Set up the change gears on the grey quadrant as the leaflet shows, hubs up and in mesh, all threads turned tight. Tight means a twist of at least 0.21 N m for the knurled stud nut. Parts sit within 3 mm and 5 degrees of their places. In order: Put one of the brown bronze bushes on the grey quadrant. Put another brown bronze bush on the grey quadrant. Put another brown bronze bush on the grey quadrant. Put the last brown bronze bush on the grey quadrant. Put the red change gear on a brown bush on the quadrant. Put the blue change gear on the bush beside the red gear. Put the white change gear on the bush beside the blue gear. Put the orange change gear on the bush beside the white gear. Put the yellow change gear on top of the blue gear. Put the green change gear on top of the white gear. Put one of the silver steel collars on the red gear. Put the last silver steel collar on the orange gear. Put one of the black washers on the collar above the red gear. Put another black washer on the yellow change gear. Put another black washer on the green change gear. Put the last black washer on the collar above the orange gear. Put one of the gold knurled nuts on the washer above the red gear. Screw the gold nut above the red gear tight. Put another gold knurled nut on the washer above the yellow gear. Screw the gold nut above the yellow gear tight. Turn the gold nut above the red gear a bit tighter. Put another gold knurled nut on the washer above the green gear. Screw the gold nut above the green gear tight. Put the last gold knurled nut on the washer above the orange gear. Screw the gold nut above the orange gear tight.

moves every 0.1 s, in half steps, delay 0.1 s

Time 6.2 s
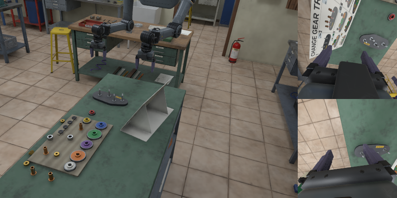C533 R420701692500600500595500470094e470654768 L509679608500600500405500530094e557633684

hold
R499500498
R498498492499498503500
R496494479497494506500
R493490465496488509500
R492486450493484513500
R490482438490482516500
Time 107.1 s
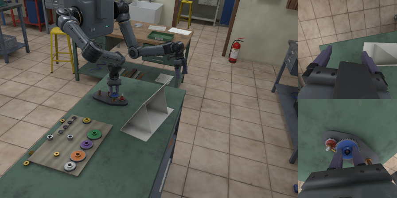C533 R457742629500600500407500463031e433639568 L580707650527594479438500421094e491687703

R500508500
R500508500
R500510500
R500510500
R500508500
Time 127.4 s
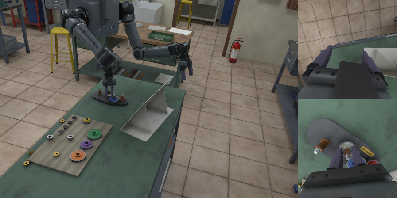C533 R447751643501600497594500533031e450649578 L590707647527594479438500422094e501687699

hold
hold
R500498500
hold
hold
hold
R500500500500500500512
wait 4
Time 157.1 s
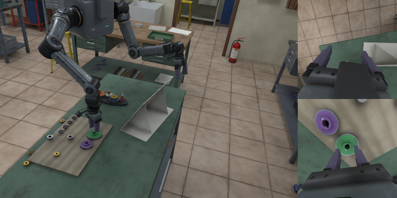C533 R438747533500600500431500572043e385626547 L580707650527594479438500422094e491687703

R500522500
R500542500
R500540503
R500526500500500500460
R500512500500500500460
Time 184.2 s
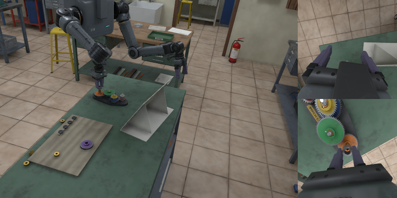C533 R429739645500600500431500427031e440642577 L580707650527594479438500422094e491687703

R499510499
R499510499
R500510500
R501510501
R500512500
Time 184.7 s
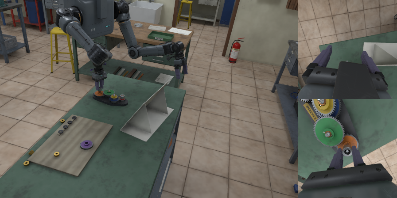C533 R429742645500600500431500428031e439644576 L580707650527594479438500422094e491687703

R500510500
R500510500
R500510500
R500510500
R500510500
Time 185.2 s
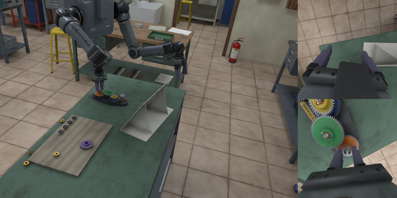C533 R429745645500600500431500428031e438646577 L580707650527594479438500422094e491687703

R500510500
R501506499
hold
hold
R500500500
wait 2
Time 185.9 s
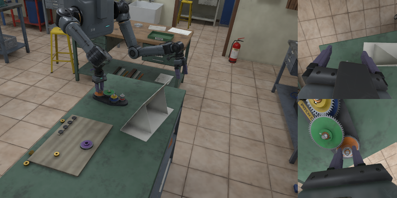C533 R429747645500600500431500427031e438647577 L580707650527594479438500422094e491687703

hold
R500500500500500500512
hold
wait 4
R500498500
R501480499
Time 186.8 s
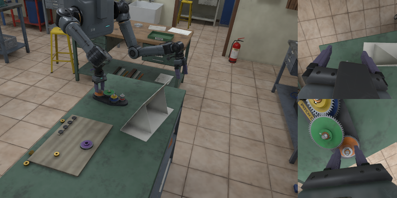C533 R429747645500600500431500428043e438647577 L580707650527594479438500422094e491687703

R500460494500502500500
R498450469500508500500
R494448438500514500500
R490466406500522500500
R489488389500526500500
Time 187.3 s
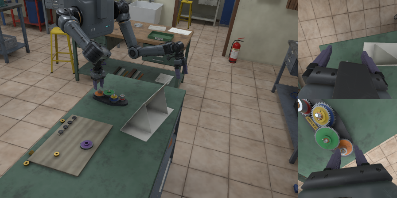C533 R428735635501600500426501433043e434639569 L580707650527594479438500422094e491687703

R482500382500528500500e365448414
R472502384500530500500
R462500386500530500500
R451500389500528500500
R445500397500528500500
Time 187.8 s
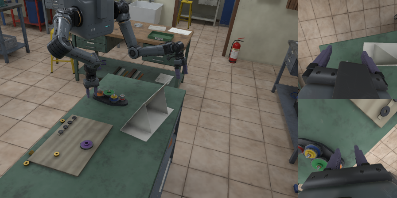C533 R421735603500600500410500456043e396625548 L580707650527594479438500422094e491687703

R442500403500528500500e335486511
R443502411500526500500e339502528
R443502420500524500500e362504538
R451500435499520501500e401498533
R462498450499516501500
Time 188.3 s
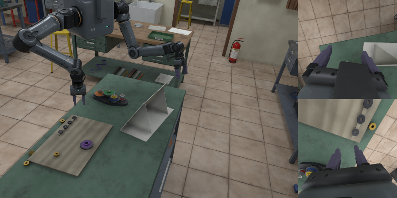C533 R405735579500600501402500480043e353622551 L580707650527594479438500422094e491687702

R474500463500510500500
R481502473500508500500
R486500482500506500500
R491500489
hold
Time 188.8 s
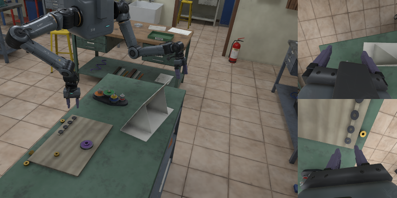C533 R399735570500600501401500488043e341620556 L580707650527594479438500422094e491687703

R499500499
hold
R500500500500502500500
hold
hold
R500520500
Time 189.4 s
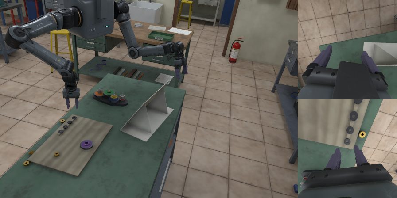C533 R399735570500600501401500489043e341620556 L580707650527594479438500422094e491687703

R500542500
R500560500
R500570500497500500500
R500564500
R500550500
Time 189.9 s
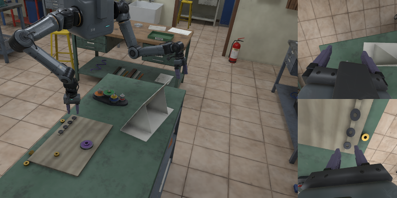C533 R399747570500600500401500489043e348625553 L580707650527594479438500422094e491687703

R500534500
R500520500500500500460
R500510500500500500460
R500502500500500500460
R500500500500500500460
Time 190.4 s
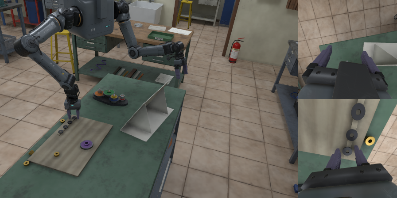C533 R399756570500600500401500489040e353629552 L580707650527594479438500422094e491687703

hold
hold
hold
hold
R500474500
R501446501
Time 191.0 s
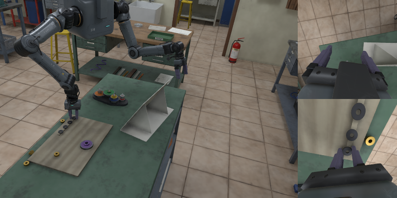C533 R399756570500600500401500489029e353629552 L580707650527594479438500422094e491687703

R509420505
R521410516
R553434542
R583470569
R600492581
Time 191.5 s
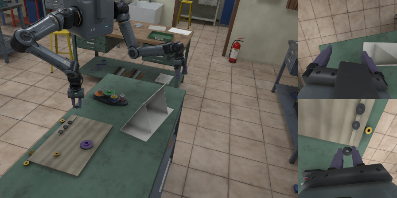C533 R407737577500600499401500489029e348623553 L580707650527594479438500422094e491687703

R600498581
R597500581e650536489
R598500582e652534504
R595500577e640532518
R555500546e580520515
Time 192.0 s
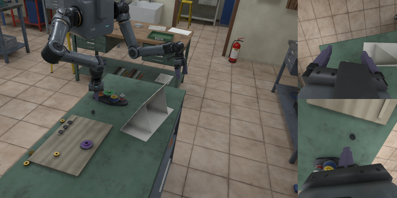C533 R434736599500600499401500489000e387634548 L580707650527594479438500422094e491687703

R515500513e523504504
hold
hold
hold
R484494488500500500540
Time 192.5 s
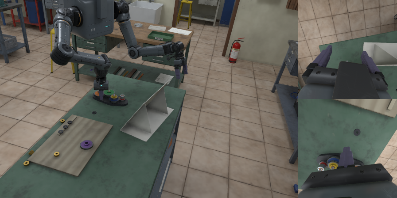C533 R439736603500600499401500489000e398636550 L580707650527594479438500422094e491687703

R469490475500500500540
R463494470500500500540
R464498471501500499540
R470500476501500499540
R476500482
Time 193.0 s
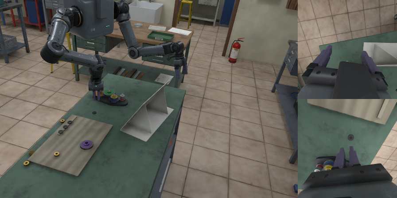C533 R431735596500600500401500489023e386633548 L580707650527594479438500422094e491687703

R484500488
R491500492
R496500496
hold
hold
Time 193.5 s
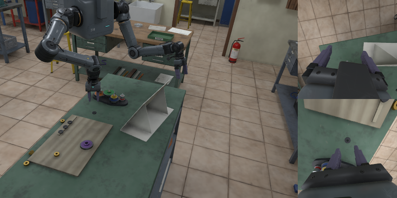C533 R427735594500600500401500489042e380632548 L580707650527594479438500422094e491687703

R500524500
R500552500
R499574501e516532509
R499586499
R500578497500500500500
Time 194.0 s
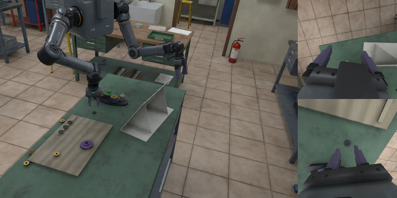C533 R427747594500600500401500489042e382636549 L580707650527594479438500422094e491687703

R500562500
R500542500
R499526501500500500460
R500512500500500500460
R500504500500500500460
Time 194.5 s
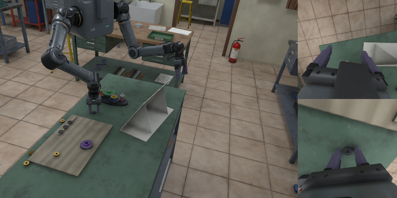C533 R427761594499600500401499489042e385644552 L580707650527594479438500422094e491687703

R497500500500500500464
hold
hold
hold
hold
R500476500
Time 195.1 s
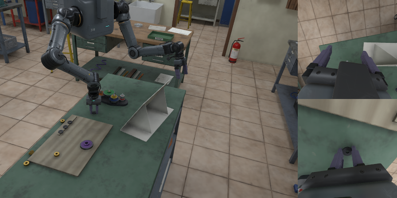C533 R427761594500600500401500489028e385645552 L580707650527594479438500422094e491687703

R500450500
R501422499
R507404504e498452485
R533414524
R561438549
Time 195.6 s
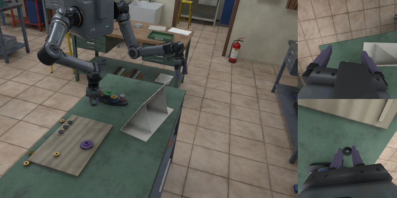C533 R428742595500600500401500489028e382637549 L580707650527594479438500422094e491687703

R585466570
R595490577
R597500578e632520548
R594500578e624512557
R588498573e615492557
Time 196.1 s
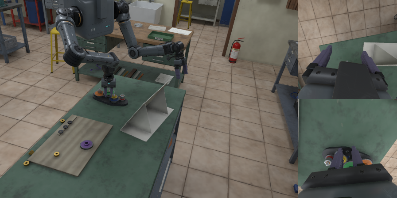C533 R452736614499600500401499489028e412639556 L580707650527594479438500422094e491687703

R577500564e597490557
R561502549
R546502538
R533506526
R524510518
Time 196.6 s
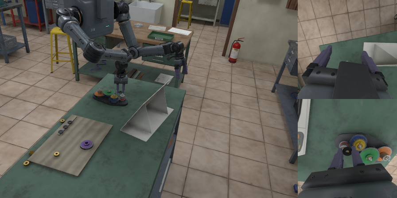C533 R470737629499600500401499489028e435639570 L580707650527594479438500422094e491687703

R515512510
R506510505
R500506500
hold
hold
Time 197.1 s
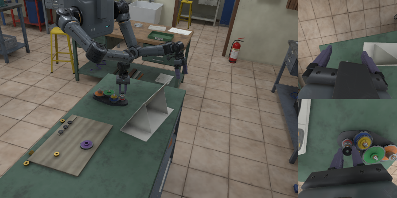C533 R473739631500600500401500489028e438641573 L580707650527594479438500422094e491687703

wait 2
R500504500
R500506500
R500508500
R500510500
R500512500
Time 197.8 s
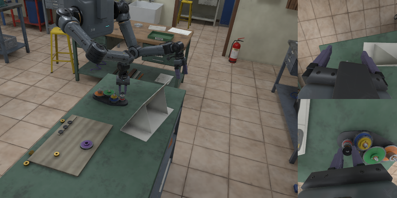C533 R473740631499600500401500489028e438642573 L580707650527594479438500422094e491687703

R499512499
R500510500
R500510500
R500512500
R500510500
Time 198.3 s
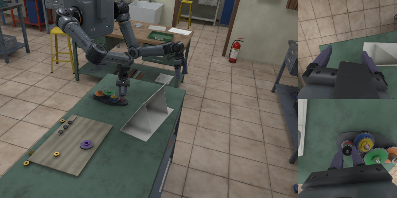C533 R472743630499600500401499489028e437643574 L580707650527594479438500422094e491687703

hold
R500500500
hold
hold
hold
hold
hold
R500500500500500500513
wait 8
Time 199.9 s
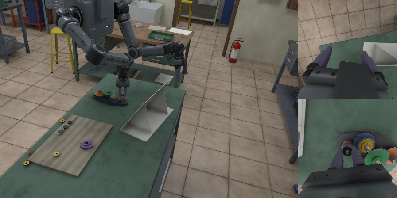C533 R472744630500600500401500489029e437644574 L580707650527594479438500422094e491687703

hold
R499490499
R496468496
R480454480
R451460453
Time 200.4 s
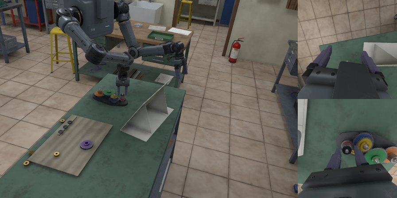C533 R472741630500600500401500489041e437642573 L580707650527594479438500422094e491687703

R427474432
R413490420
R409498416e393478434
R407500415e383474442
R406500413e371472449
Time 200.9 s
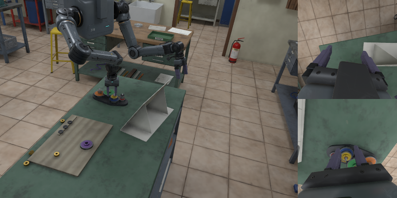C533 R452735612500600500401500489041e415636556 L580707650527594479438500422094e491687702

R406500413e365472462
R407502415e361472475
R409502416e358470488
R407500415e358466502
R407500415
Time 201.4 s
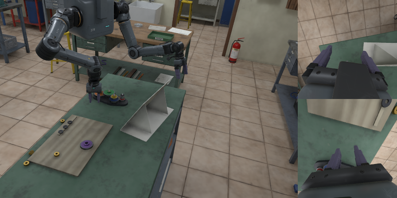C533 R427735588500600500401500489041e378628547 L580707650527594479438500422094e491687702

R410500417
R418500424
R430500435
R445500448
R460500461
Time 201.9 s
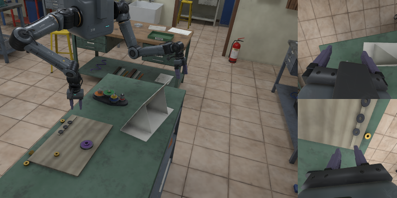C533 R403735566500600500401500489041e345621554 L580707650527594479438500422094e491687702

R470500471
R478500480
R485500487
R493500493
R497500497
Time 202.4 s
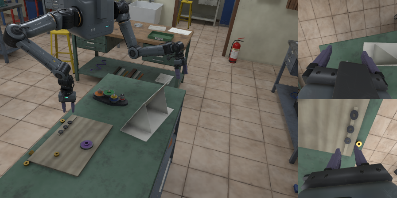C533 R395735559500600500401500489041e337619558 L580707650527594479438500422094e491687702

hold
hold
R500520500
R500544500
R501562499
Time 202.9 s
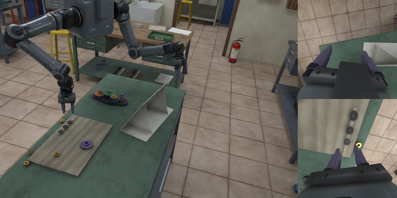C533 R395738558500600500401500489041e338619558 L580707650527594479438500422094e491687703

R501570499
R500564500
R499550501
R500534500
R501522499499500499460
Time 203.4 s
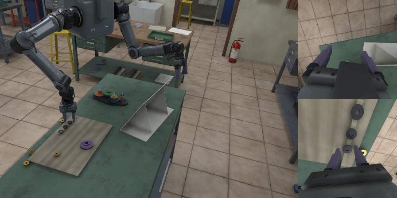C533 R395754558499600500401499489041e348625554 L580707650527594479438500422094e491687703

hold
hold
hold
hold
hold
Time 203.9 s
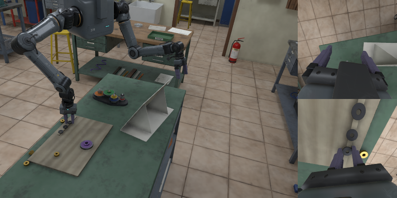C533 R395756558500600500401500489029e349627553 L580707650527594479438500422094e491687703

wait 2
R500476500
R500450500
R506422505
R517410520
R544434550
